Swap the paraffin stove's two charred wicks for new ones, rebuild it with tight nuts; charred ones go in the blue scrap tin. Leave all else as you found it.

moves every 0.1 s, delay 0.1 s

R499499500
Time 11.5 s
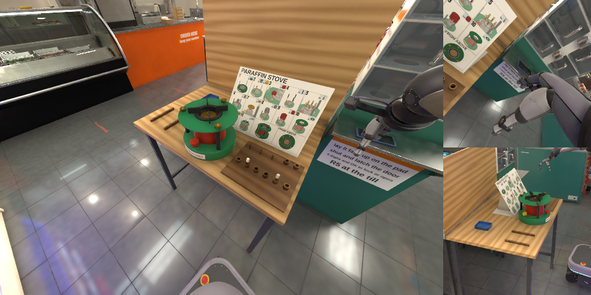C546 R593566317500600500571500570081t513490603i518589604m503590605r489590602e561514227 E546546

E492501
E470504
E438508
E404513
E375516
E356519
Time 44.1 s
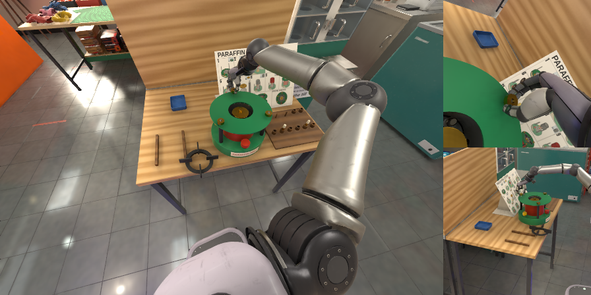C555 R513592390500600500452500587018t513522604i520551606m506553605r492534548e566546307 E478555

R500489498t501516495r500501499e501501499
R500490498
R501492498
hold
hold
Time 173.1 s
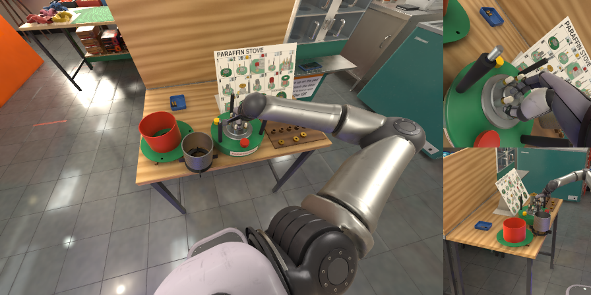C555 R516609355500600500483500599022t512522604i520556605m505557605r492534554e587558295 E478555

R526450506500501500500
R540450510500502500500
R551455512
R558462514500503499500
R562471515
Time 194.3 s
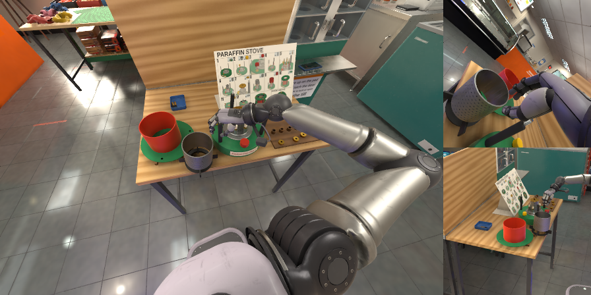C555 R497592330460591509411459520022t512519605i520554606m506553606r492534555e597569283 E478555

R493517489t500504500i500498500m500498500r499500500
R497510496t500506498i499497499m500498499
Rt500502500i500501500m500501500
hold
Rr501500500
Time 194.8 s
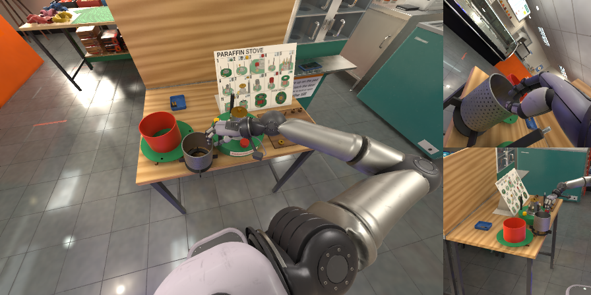C555 R493599324453588509413453515010t513528604i519550605m506551605r491534555e598571281 E478555

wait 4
R499500500
hold
hold
hold
R499508500501500500500
R499516499501500501500
R500521499
R500520499
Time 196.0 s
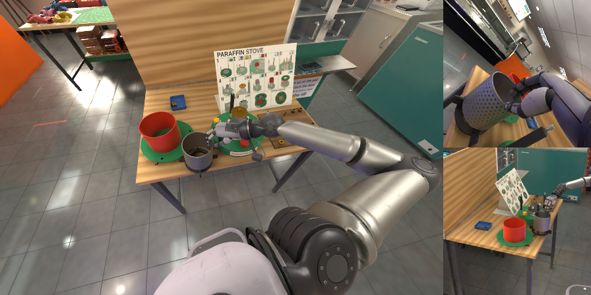C555 R493602325453588510413452515012t513527605i520552605m506552605r492534555e598571281 E478555

R500518500
R499515500
hold
R499505500t500505500i500496500m500496500
R498501500t500506500i500495500
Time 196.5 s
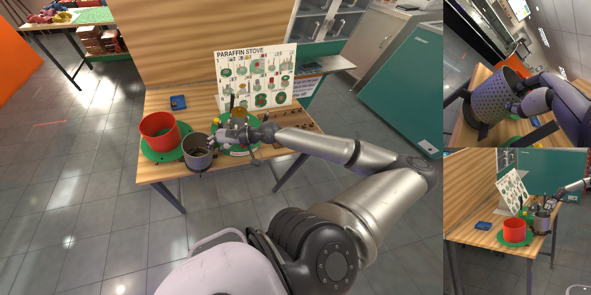C555 R493608324453587510414452515012t513527605i520552605m506552605r492534555e597572282 E478555

R497500500t500506500i500495500m500495500
Rt500506500i500494500m500495500
Rt500505500i500494500m500495500
Rt500503499i500497499m500499499
Rt502523489i497489494m499491494r500500499
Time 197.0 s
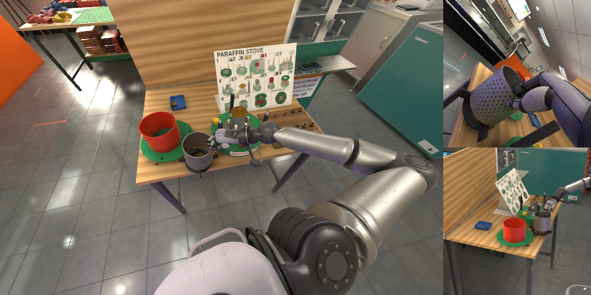C555 R493608325453588510414452515002t513532606i521547607m506546606r492534555e597572282 E478555

Rt506540474i494479488m498483489r500500497
Rt510548459i493474482m497478484
Rt510545461i494476484m497477483r500500498
R499499499501500500500i493475484m497475482r500500498
Rt510543463r500500498
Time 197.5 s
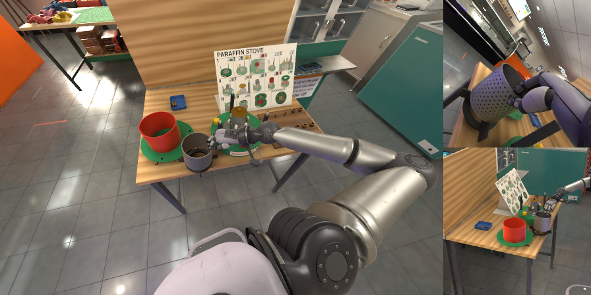C555 R493608325453588510414452515000t512537603i520544605m506546605r492534552e597572282 E478555

Rr500500498
hold
R499497499t511543463r500500498
R500487499
R500473500500501500500
R503454502500502500500r500501498
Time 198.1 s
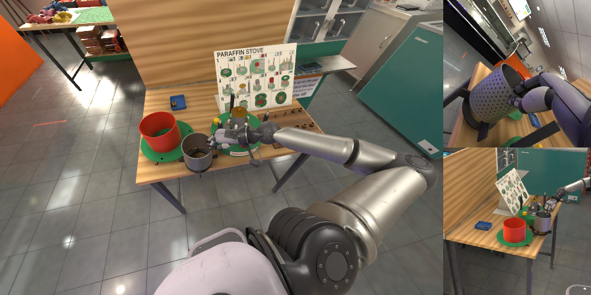C555 R493608325453588510414452515000t512537603i520544605m506546605r492534549e597572282 E478555

R506440505500503500500
R509431507500505500500
R511428509499506500500
R513429511499507500500r499501500
R517432514499509500500
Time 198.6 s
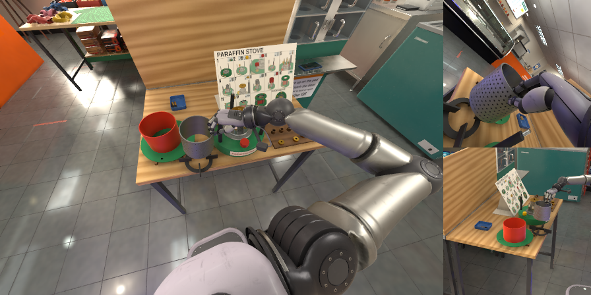C555 R495586327454588512414452519000t512537603i520544605m506546605r492535547e598571281 E478555

R526447521499514500500
R536464529499519500500
R544481536499523499500
R548491539499524499500
R549496540499525499500
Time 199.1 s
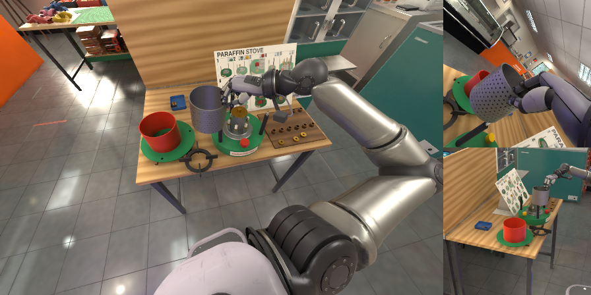C555 R505567335457588518418453533000t512537603i520544605m506546605r491536547e598569280 E478555

R548500540499525499500
R544510536499523499500
R538522531499519499500
R526538521499513499500m497474481
R513548511e505512484
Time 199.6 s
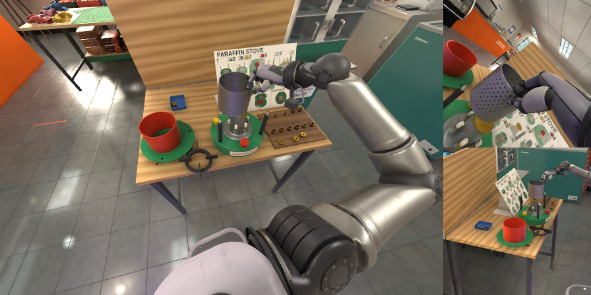C555 R525569352466589530434455560000t512537603i520544605m506546605r491536547e600574276 E478555

R504546504e505510484
R500536500e504507487
R499521499
R499510499
hold
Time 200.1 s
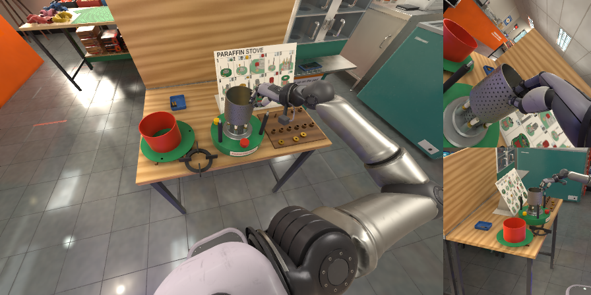C555 R529584355469590531437456564000t512537603i520544605m506546605r491536547e601578271 E478555

hold
hold
hold
R501500501499500498500
R502502503498500497500
R502510503498500497500
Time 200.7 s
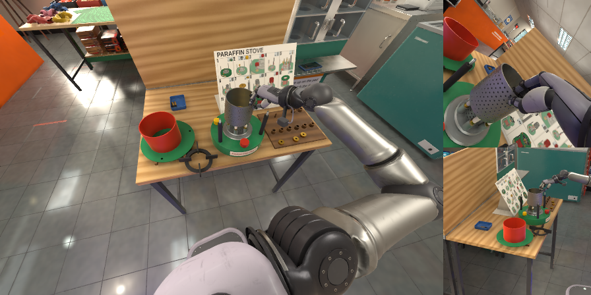C555 R529586355470590531437457565000t512537603i520544605m506546605r491536547e601578271 E478555

R501518502
R500525500t512543464i493474483m497474480
R499527499
R499528499
R499527499
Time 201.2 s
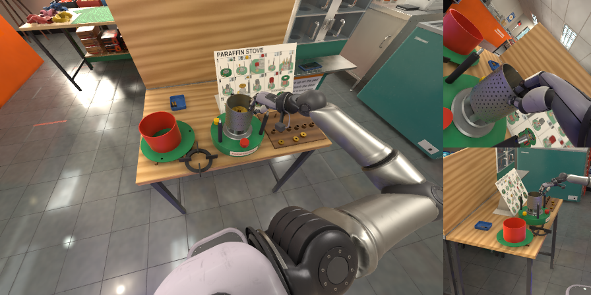C555 R530593355472591529436459565000t513536604i520544605m506546605r491536547e601578271 E478555

R499523499
R499518499
R499511500
hold
hold
